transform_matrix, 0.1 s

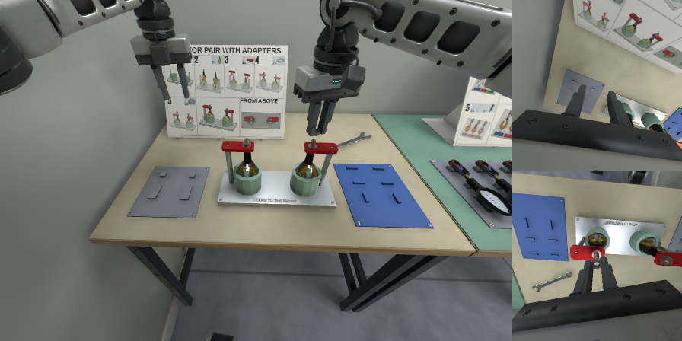R 507 -64 190, 0 0 -100, -41 91 0, 16. L 586 284 212, 0 0 -100, 29 -96 0, 39. Base. Head 8 44. Camera 121 12 422, 71 10 -70, 14 -99 0
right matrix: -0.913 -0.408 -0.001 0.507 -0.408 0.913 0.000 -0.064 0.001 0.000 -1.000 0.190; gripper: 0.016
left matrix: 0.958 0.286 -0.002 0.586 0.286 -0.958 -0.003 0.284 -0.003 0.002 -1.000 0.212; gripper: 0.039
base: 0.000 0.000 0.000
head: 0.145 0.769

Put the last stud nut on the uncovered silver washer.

right matrix: -0.913 -0.408 -0.001 0.505 -0.408 0.913 0.002 -0.064 0.001 0.002 -1.000 0.174; gripper: 0.000
head: 0.142 0.768
